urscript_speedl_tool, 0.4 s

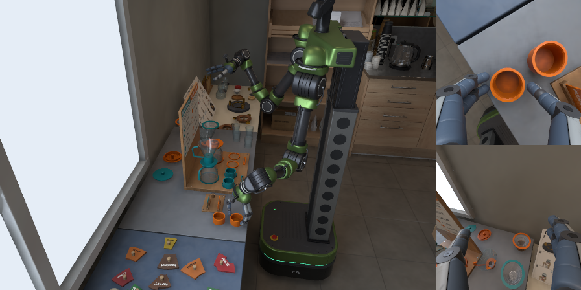R -39 678 1914, -91 34 -25, -27 0 96, 126, tips 0 -75 146, 12 74 147, -12 74 147. L 76 1045 1100, -18 97 -19, -72 0 69, 63, tips 0 40 145, 12 -40 147, -12 -40 147. Base. Camera 1075, 0 52 85, 100 1 0

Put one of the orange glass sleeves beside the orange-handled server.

speedl(in_tool([0.000, 0.000, 0.000, 0.00, 0.00, 0.00]), a=5) # right
rq_move(0) # right
set_thumb([0.000, 0.000, 0.000]) # right
set_index([0.000, 0.000, 0.000]) # right
set_middle([0.000, 0.000, 0.000]) # right
speedl(in_tool([0.001, -0.001, 0.001, 0.00, 0.00, 0.00]), a=5) # left
rq_move(146) # left
set_thumb([0.000, -0.011, 0.000]) # left
set_index([0.000, 0.012, 0.000]) # left
set_middle([0.000, 0.014, 0.000]) # left
set_base([0.000, 0.000, 0.000])
